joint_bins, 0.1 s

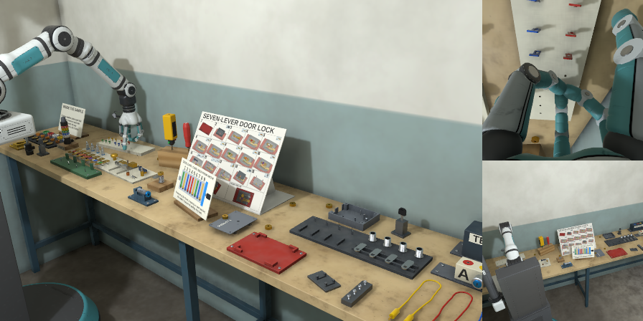R joints 5 60 76 0 43 46, 693 -51 37, 0 0 -100, 63 -78 0, 0, tips 0 -5 132, 89 -29 145, 6 5 132, -6 5 133, -91 -30 144. Torso joints 748. Base. Camera -876 -1740 750, 77 53 -35, 55 -83 -5

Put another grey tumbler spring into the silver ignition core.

131 119 137 128 128 123 0 128 128 128 128 128 128 128 128 128 128 128 128 128 128 128 128 128 128 128
